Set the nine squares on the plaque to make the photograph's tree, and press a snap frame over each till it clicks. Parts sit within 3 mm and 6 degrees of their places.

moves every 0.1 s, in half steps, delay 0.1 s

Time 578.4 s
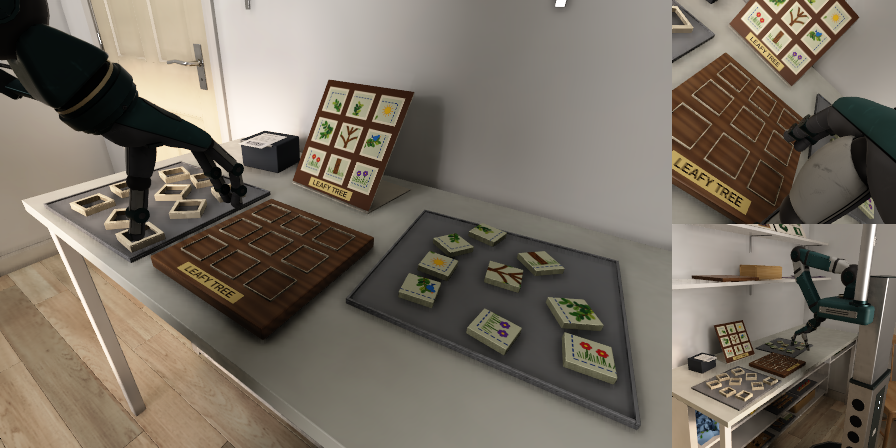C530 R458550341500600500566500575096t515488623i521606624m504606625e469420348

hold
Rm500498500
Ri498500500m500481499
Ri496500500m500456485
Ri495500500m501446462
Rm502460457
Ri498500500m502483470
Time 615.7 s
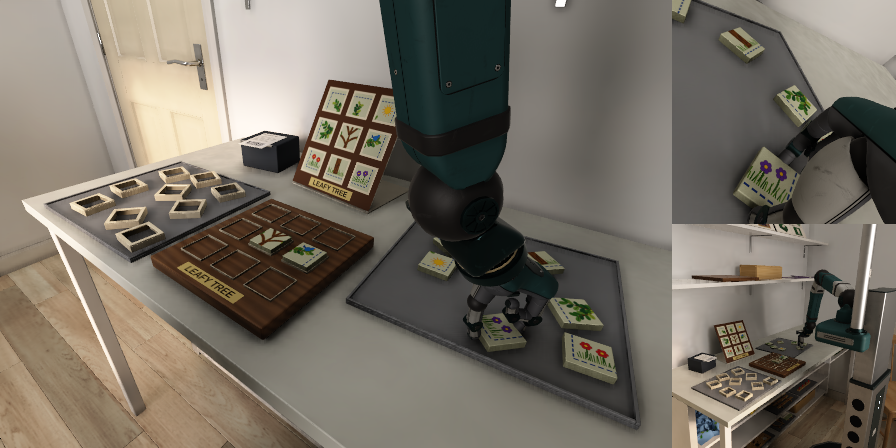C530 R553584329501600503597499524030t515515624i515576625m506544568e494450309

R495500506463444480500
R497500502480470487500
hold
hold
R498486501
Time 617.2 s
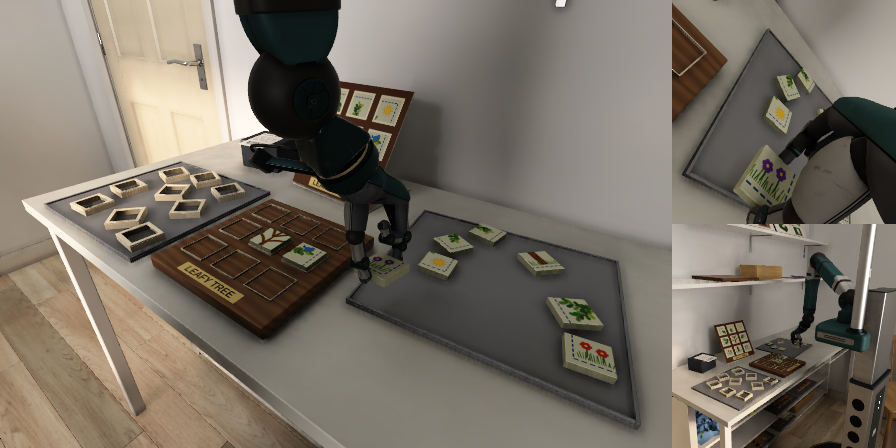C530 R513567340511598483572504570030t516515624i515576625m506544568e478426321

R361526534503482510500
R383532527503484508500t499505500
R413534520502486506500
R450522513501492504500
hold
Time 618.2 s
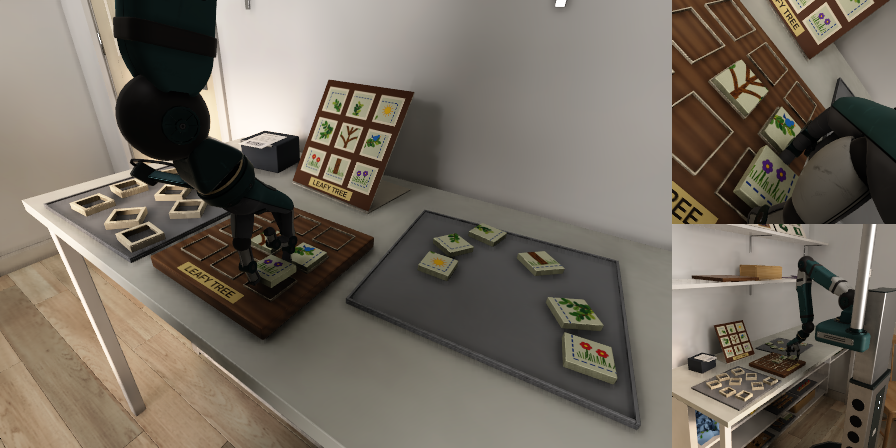C530 R479574348506599487559507580030t515515625i515576625m506544568e470432337

R497524500
R500512500
R500504503
R499502506
R498504504503500498500
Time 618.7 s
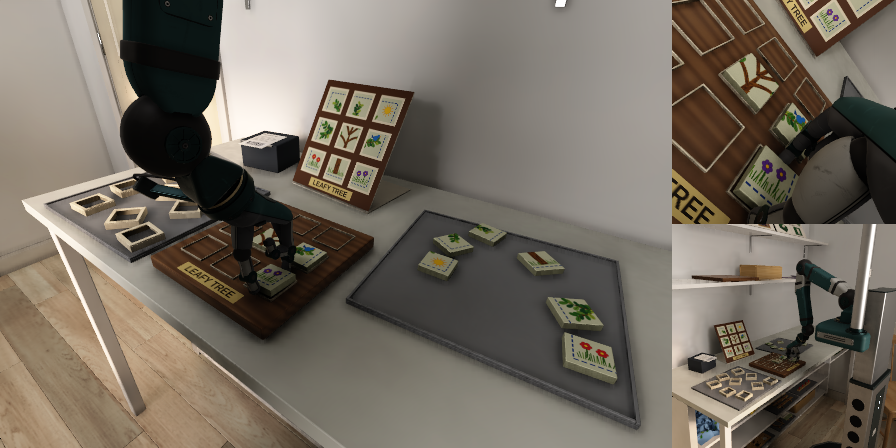C530 R479579349506599487559507581030t515515625i515576625m506544568e472437339

R497504500505500494500
R498504497507500492500
R499504496505500494500
hold
hold
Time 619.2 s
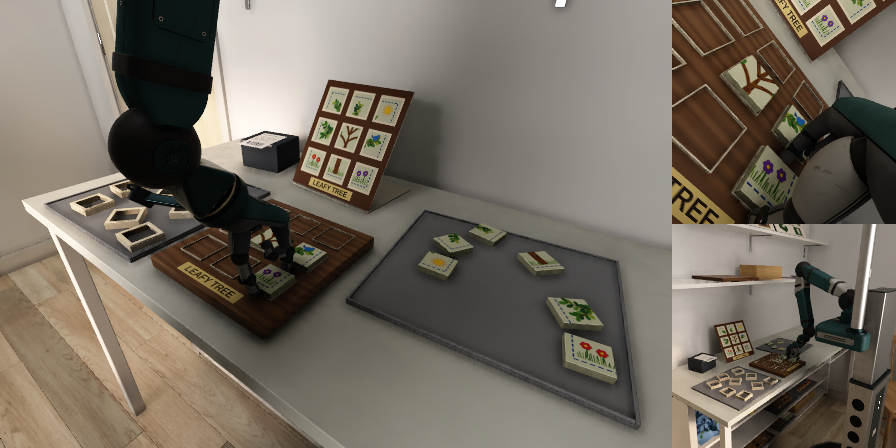C530 R479579349511599491559501581031t514514625i515576625m506544568e473440341

hold
R500502500t500503500i500498500
Rt500499500i500499500
Rt500498500i500502500
R500500500t500496500i500505500
R500496500t500493500i500509500m500500502
R500490500t501495500i501509500m500499504
R500478500i501505500m500499505
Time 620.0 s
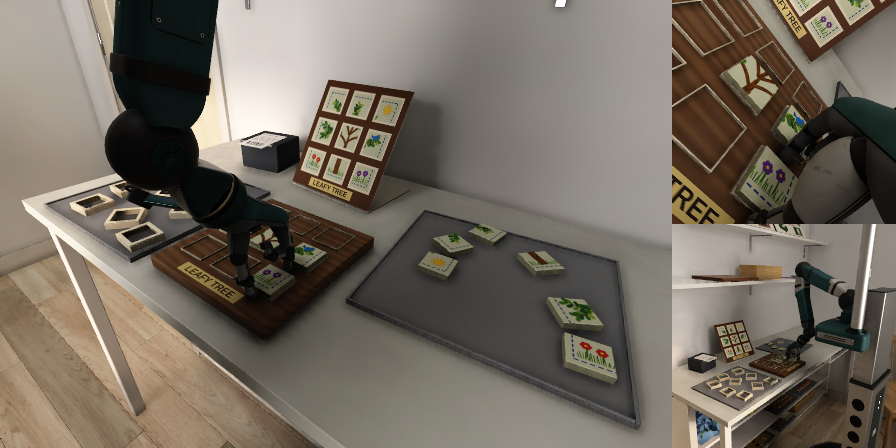C530 R479579349511599491559501581040t514509625i515583625m506544569e473440341

R504468502t500500499i500501500
R531462512501508502500m500500502
R564462525504518505500
R601468542508526507500m500500501
R629474553510532510500
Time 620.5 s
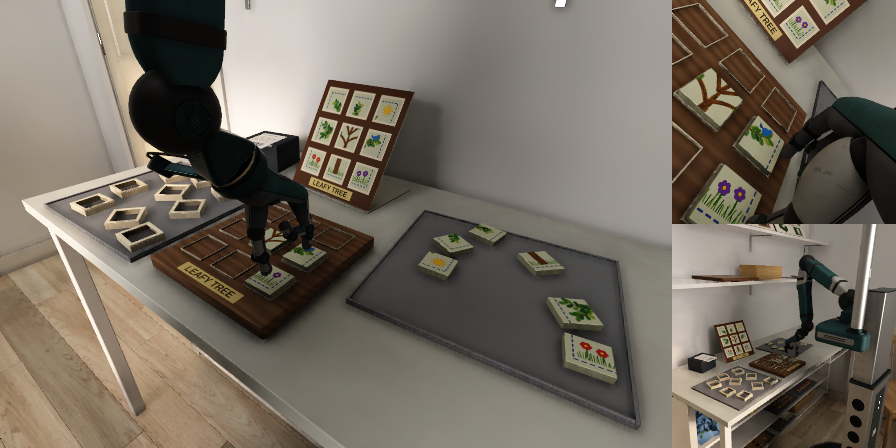C530 R487571352508599493565500576041t515508624i515586625m506543573e471431336

R646482558510534510500
R649490559512532509500
R649502559513532508500
R650512558513530508500
R649526556513528508500
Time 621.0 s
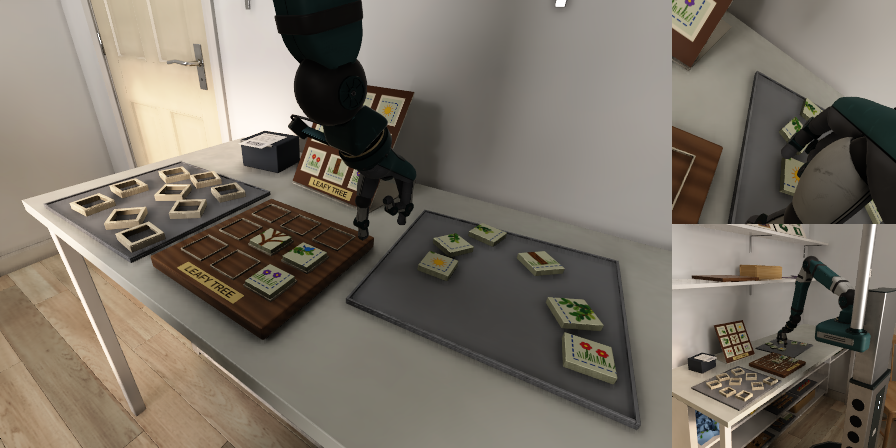C530 R524568368498600502584501554041t515508624i515586625m506543574e476432330

R642536554514528505500
R619546546512522503500
R590550533510516500500
R549536516506508498500
R516516505503504498500
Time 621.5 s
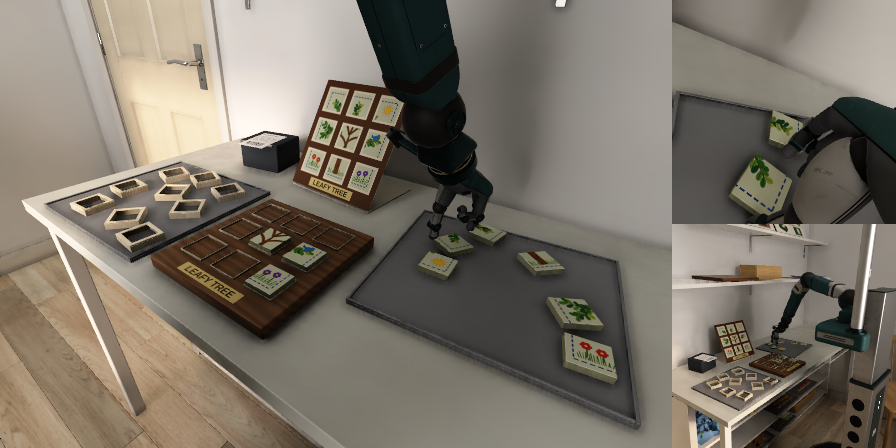C530 R554578380494599512593501537041t515508624i515586625m506543574e486454331

R502502499
hold
hold
hold
R499514498t500506500i500494500
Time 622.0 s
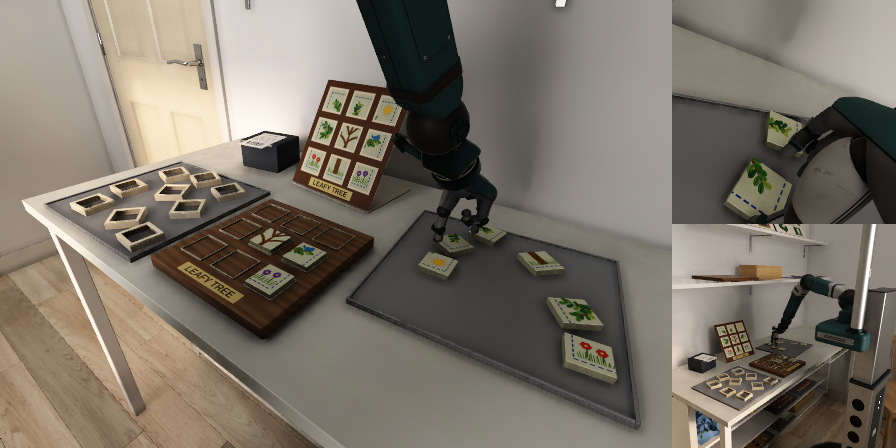C530 R555579380495599513593500536041t515508624i515586625m506543574e487457331

R499526498
R500526500i500495500
R501516502t500504500i500495500
Ri500495500
Rt501503500i500495500
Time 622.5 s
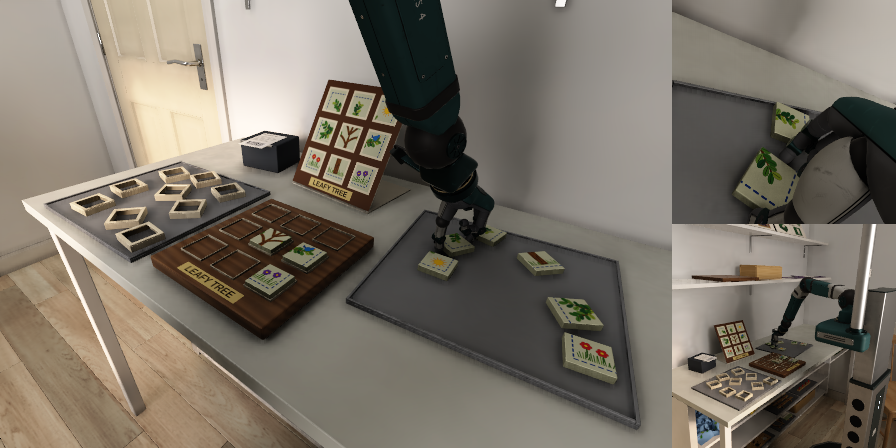C530 R555584380495599513593500537031t514514624i515578625m506543574e487461331

Rt501501500i501498500
R499500498503504500500t501504500i501497500m500500498
R499500496514520505500t500504500m500500497
R500502493530540507500t500505500i500496500m500500497
R500504490553560508500t500505500i500495500m500500497
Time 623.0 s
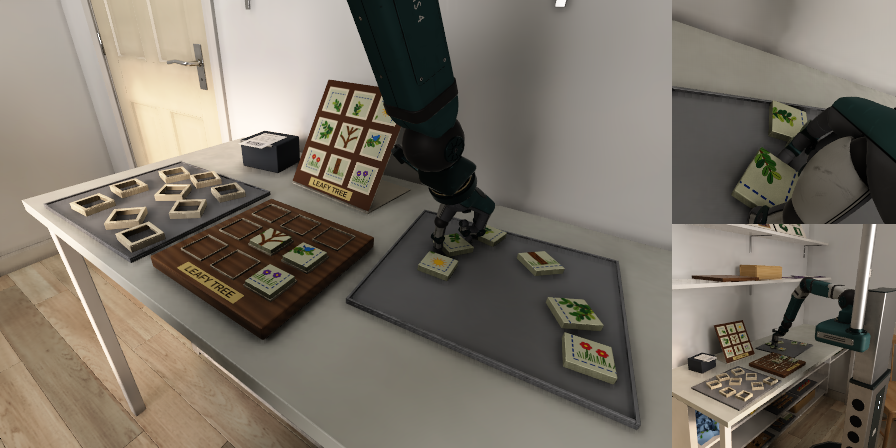C530 R555584380494598520596500528030t515515624i516577625m506543572e487461331

R496506488569568506500m500500497
R494508489568558501500
R494508489558542497500i500495499m500501498
R498506494535522496500
R498504497513508498500
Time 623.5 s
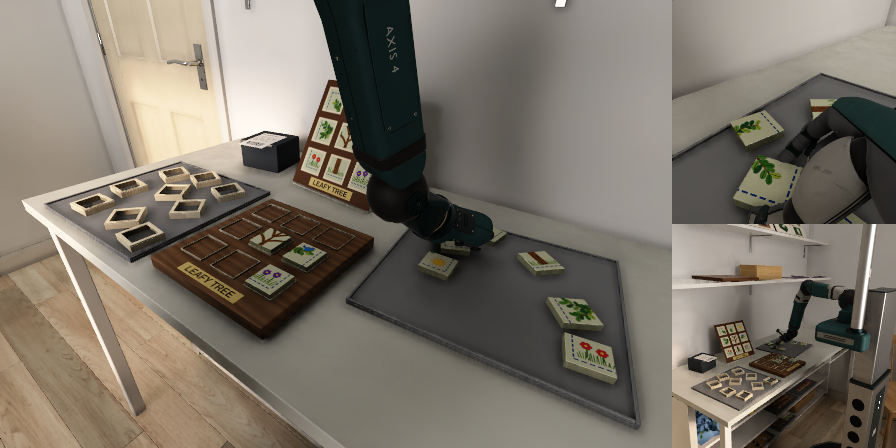C530 R554584379513574566598500480030t515515624i515576626m506544568e489466330

hold
R500500500
Rt500504500i501496500
R500502500t500501500i500499500
Rt500499500i500501500
Rt500497500i500503500
R501500502t500495500i500505500
R501496502t500492500i500509500m500499503
R501490502497498500500t499492500i500509500m500499505
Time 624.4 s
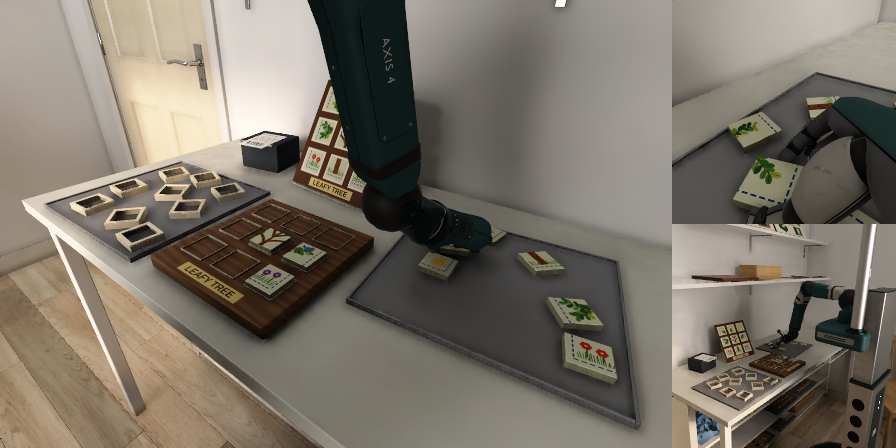C530 R554584379514573567598500479034t516513625i515579625m506544567e489467330

R501478502484490502500t500497500i500504500m500500505
R504470505468478504500t500501500i500499500
R504476509448462504500m500500502
R504486512436444501500i500499500
R502490513430430493500m500500501
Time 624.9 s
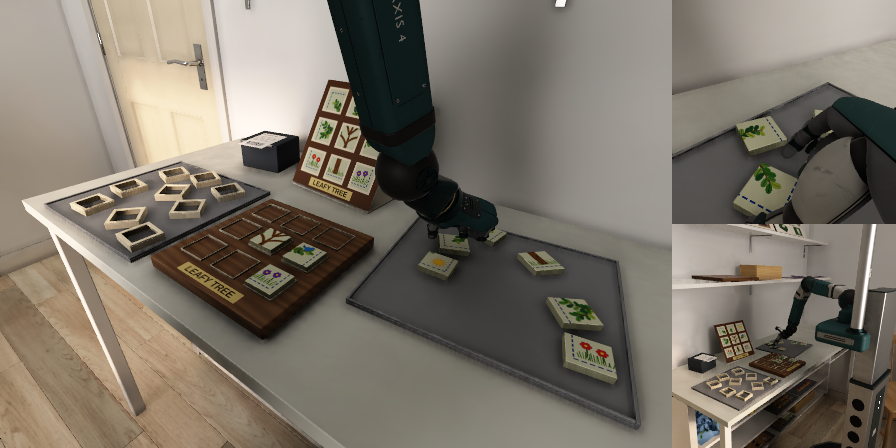C530 R554580379504586552600499494042t515508625i515586626m506544573e488460330

R501492512435422486500
R498496511440418477500
R493500510446416471500
R490502510451416461500
R489502508455418453500
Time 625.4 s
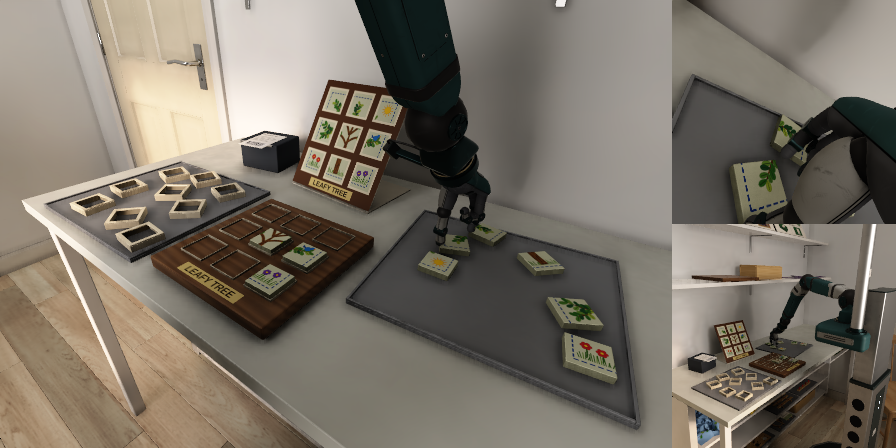C530 R554579380503600497580499559041t515508625i515585626m506544574e486458332

R488504504462424446500
R486506501467432440500
R487506500477448442500
R490506500485464454500
R494504499492482473500
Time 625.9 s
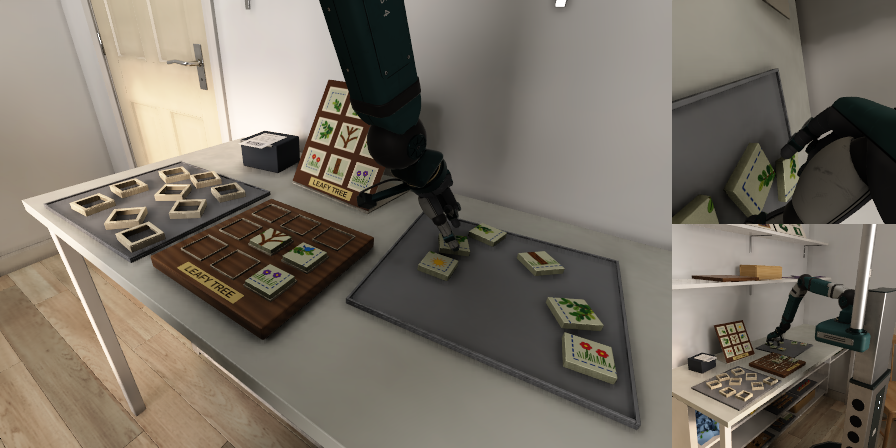C530 R553580381556581484529499596041t515508625i515585626m506544574e484458336

hold
hold
R502500499500500500500
hold
R500502500t500503500i500496500
R501508502
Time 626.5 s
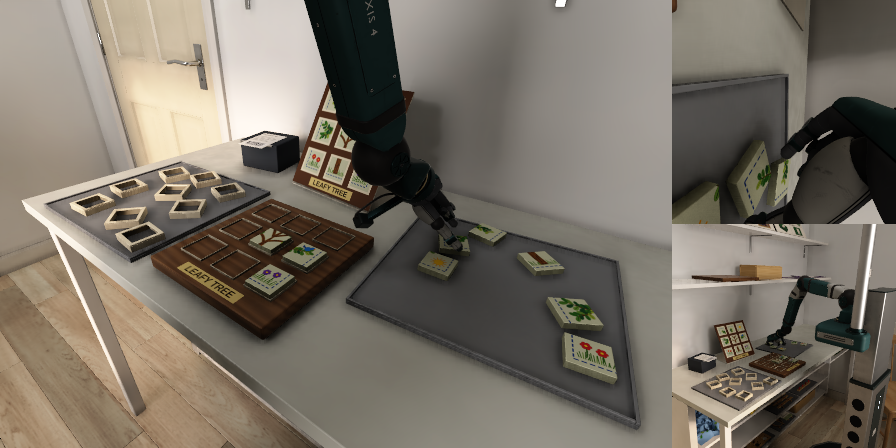C530 R553580381566573486521500598041t515508625i515585626m506544574e484459336

R502516503t500503500i500496500
R502520503t500503500i500495500
R501518502t500503500i500495500
R500512500t500503500i500495500
Rt500503500i500495500
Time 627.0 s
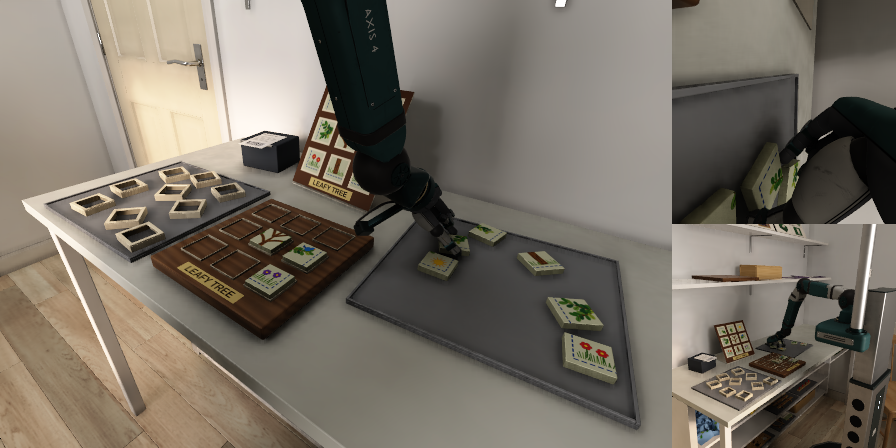C530 R554584381566574486521500598033t515513625i515578626m506544574e484463336

Rt500504500i500495500
R500498500501502504500t500503499i500496499
R503496500507514522500t501504499i501496499m500500497
R508496501514532542500t501506499i501494499
R513494500524554559500m500500497
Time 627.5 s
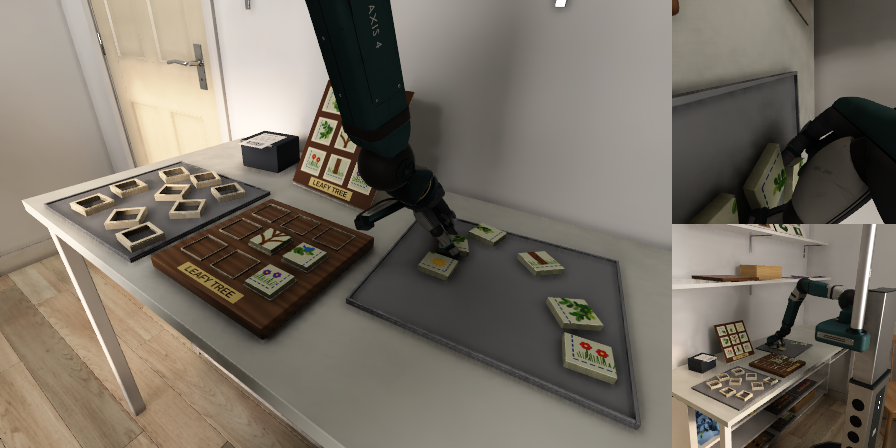C530 R554584381558580484528499596031t515514624i515575625m506544572e484463336

R514494499535574566500t500506500m500500497
R513494498544586562500
R511496494551594555500m500500497
R506498491558596541500
R503502488566596531500
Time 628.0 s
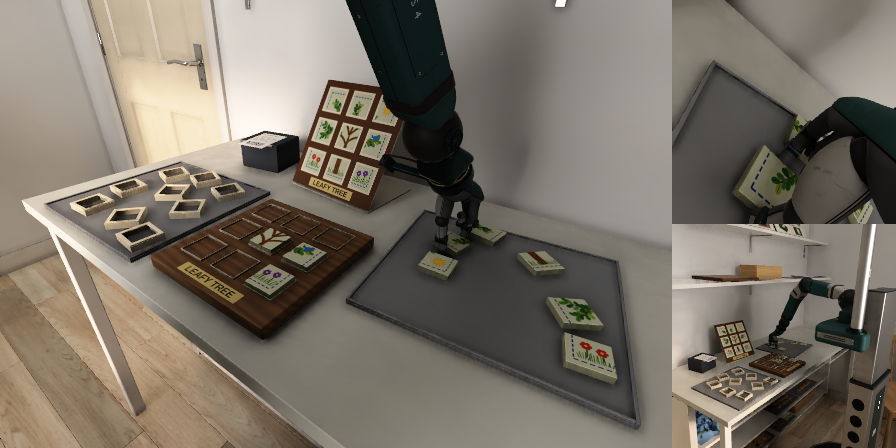C530 R555584381501600501584499554030t515514624i515575625m506544568e486462333

R499506486573590521500
R496508485578582511500
R496508488574564502500
R497508490560544497500
R497504492535524496500
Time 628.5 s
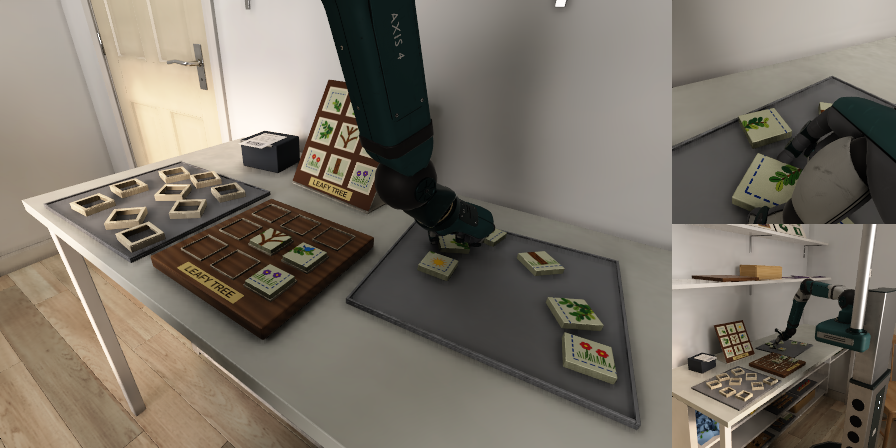C530 R554584380509579560599500486030t515514624i515575625m506544567e488464330

R498502497515508496500
hold
hold
R500502500t501504500i500496500
Rt500501500i500499500
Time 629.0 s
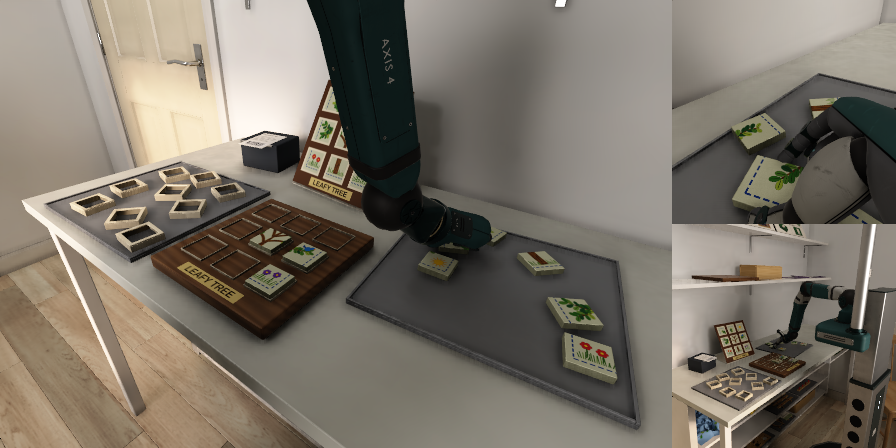C530 R554584380514572568598500480030t515514624i515575625m506544567e489467330

Rt500499500i500501500
R500498500t500497500i500503500
R500494500t500495500i500505500
R500490500496498501500t500493500i500509500m500500503
R502480503482490503500t500496500i500507500m500500505
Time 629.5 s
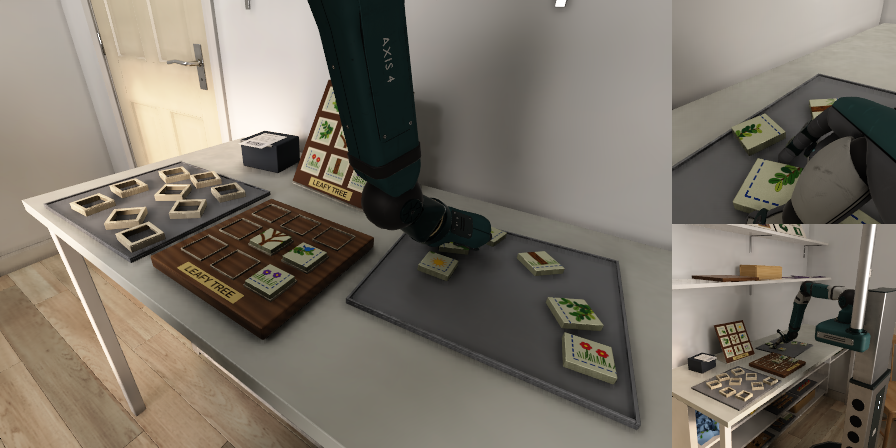C530 R554584380514572567598500480037t515510625i515580626m506544567e489467330

R505472506468480504500t500499500m500500505
R504474509448462504500m500500504
R504484512434444499500
R502490513431430491500
R500494513435422486500
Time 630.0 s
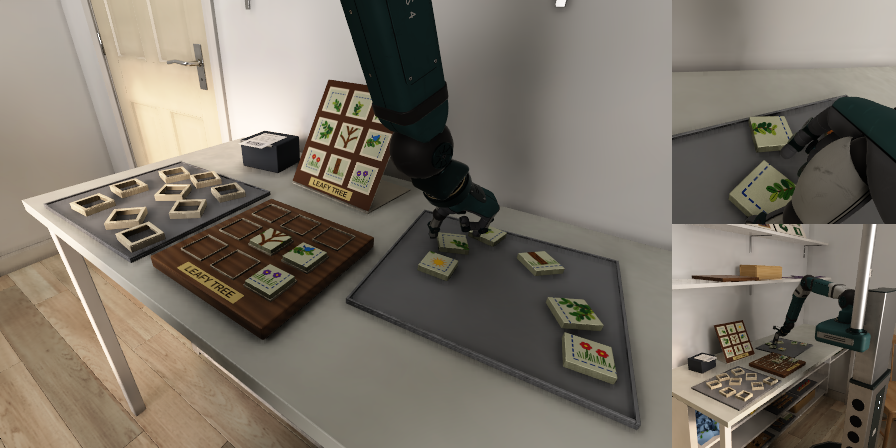C530 R555580381497594535599499512042t515508625i515585626m506544574e487458330

R497496512439418478500
R494498512446416471500
R492500509451416461500
R489502506457418452500
R485506504464424445500
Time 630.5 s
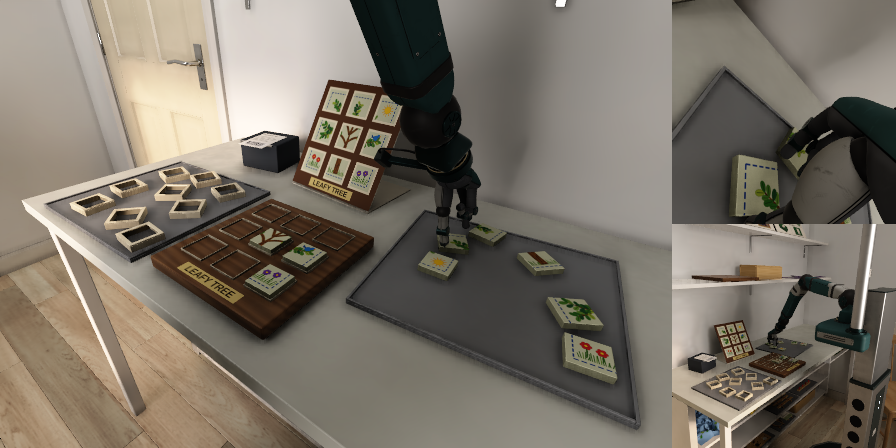C530 R554579381517598487565499576042t515508625i515585626m506544574e485458333

R485506504467432440500
R487506500475446444500
R492506499484464455500
R496504498492482473500
hold
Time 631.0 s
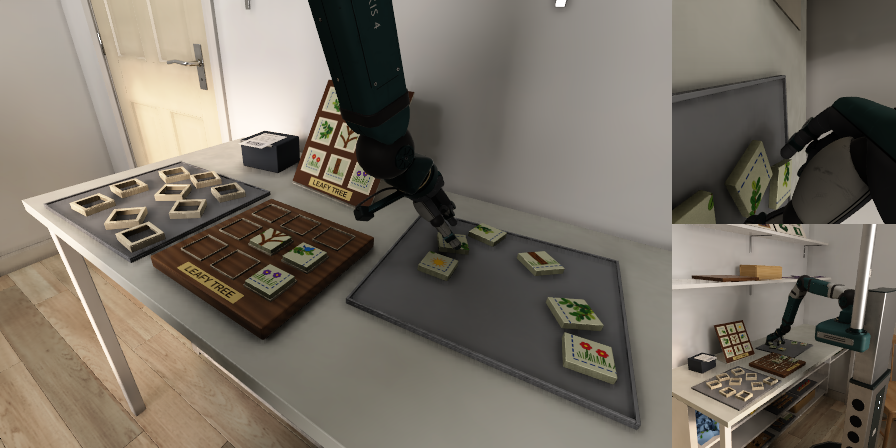C530 R553580382565575486521500598042t515508625i515585626m506544574e483459336

hold
hold
R500510503500498497500t500504500i500495500
R501518504499496496500
R500522503t500504500
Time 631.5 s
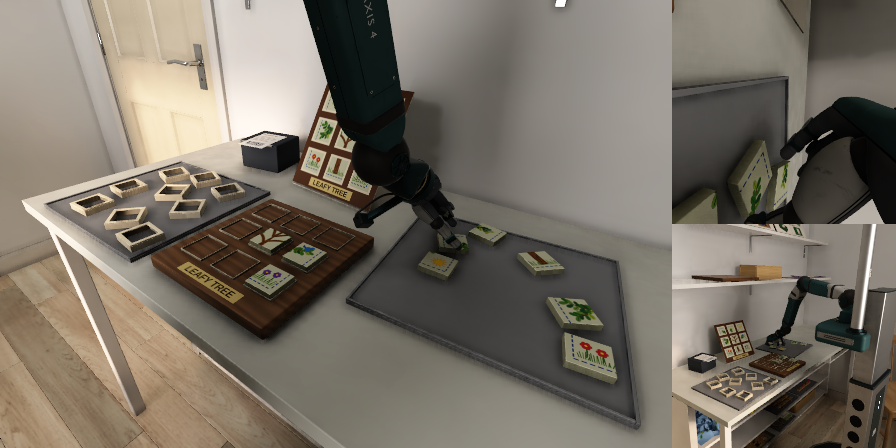C530 R553581382567573487519500598038t515510625i515583626m506544574e483460337

R501518502t500504500i500495500
R500514500i500495500
Rt500503500i500495500
R500500500t500504500i500495500
R500498500501502502500t500502500i500497500
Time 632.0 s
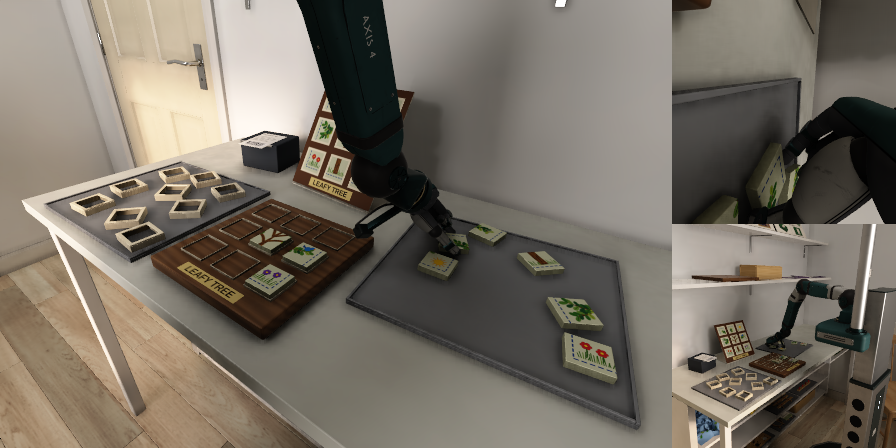C530 R553584382568572487519500598031t515514625i515577626m506544574e484464337

R503498500506512518500t500504499i500496499m500500497
R507496502510526537500t501506499i501494499
R511494502518544554500m500500497
R513492500527562562500m500500497
R512494499535576561500
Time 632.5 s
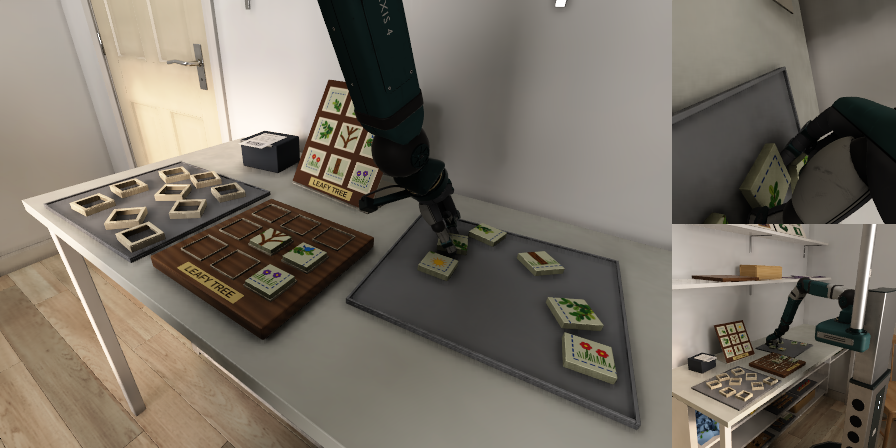C530 R554584382541590482541499591030t515515624i516576625m506544571e484462336

R509496496541582555500
R508498494546584545500t500505500m500500498
R507500492549582536500
R506500491545570524500
R501502492536552515500
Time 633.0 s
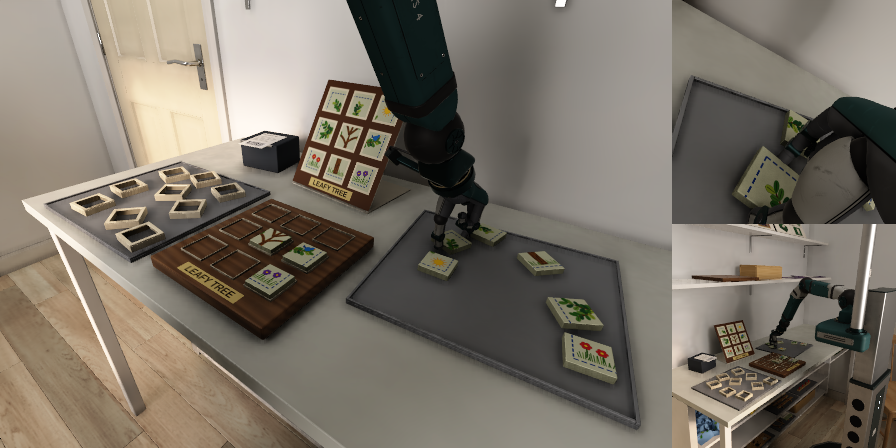C530 R555584382495599510591500541030t515514624i516576625m506544567e486462333

R499500496520528507500
R500500497508510501500
R502500499
hold
R500498500
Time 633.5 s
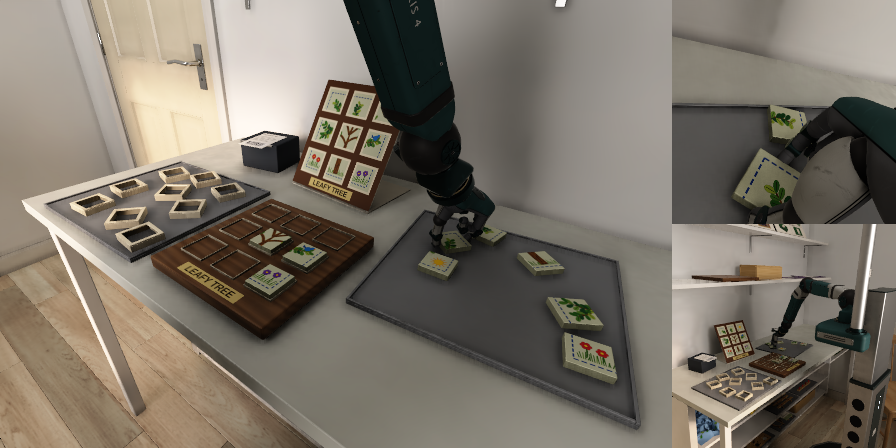C530 R555584382494597524597500524030t515514624i516576625m506544567e487462331

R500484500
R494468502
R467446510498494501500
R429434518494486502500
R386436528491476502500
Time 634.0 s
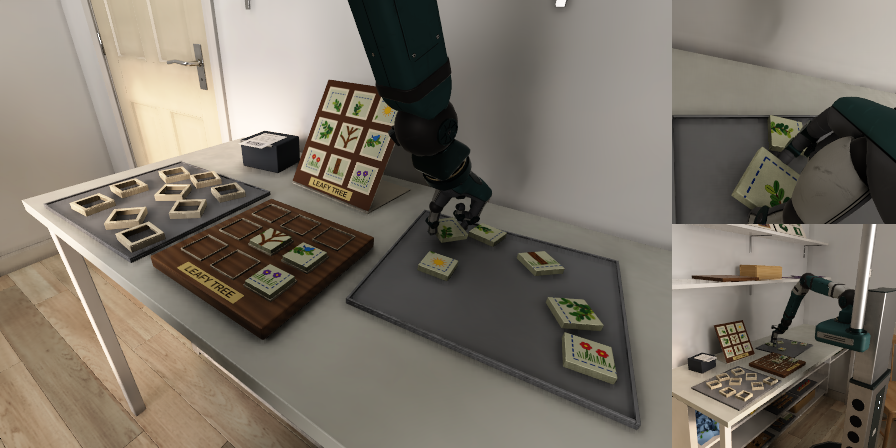C530 R550576383494597524596500526030t515514624i516576625m506544567e486455332

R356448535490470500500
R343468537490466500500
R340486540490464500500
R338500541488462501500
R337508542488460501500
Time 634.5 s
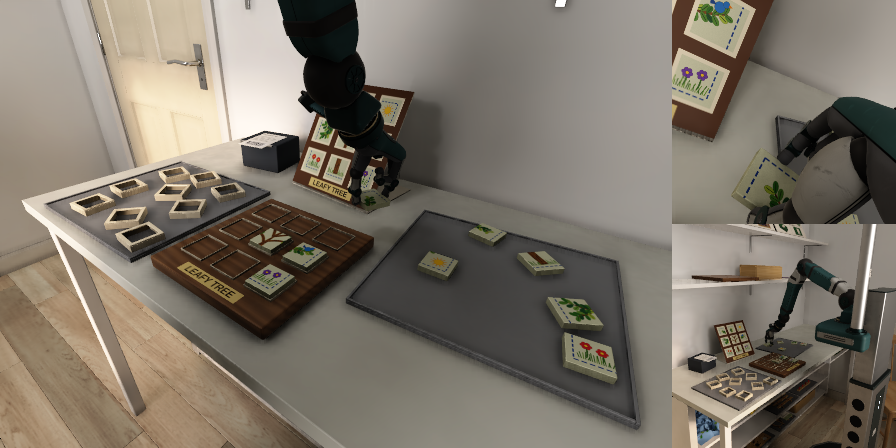C530 R514567391489599513586502552030t515514624i516576625m506544567e472436339

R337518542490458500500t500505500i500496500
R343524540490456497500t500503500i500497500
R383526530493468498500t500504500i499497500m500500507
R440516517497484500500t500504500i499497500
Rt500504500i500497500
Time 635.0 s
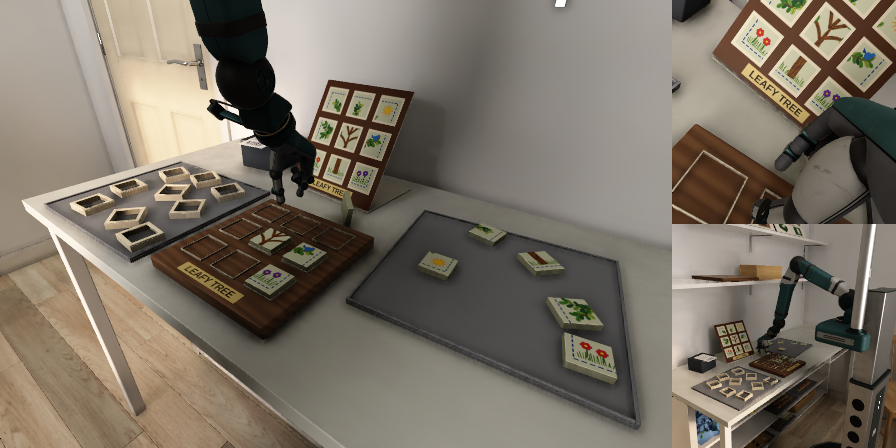C530 R480571399489599502565506576019t515522624i515568625m506543571e456433350

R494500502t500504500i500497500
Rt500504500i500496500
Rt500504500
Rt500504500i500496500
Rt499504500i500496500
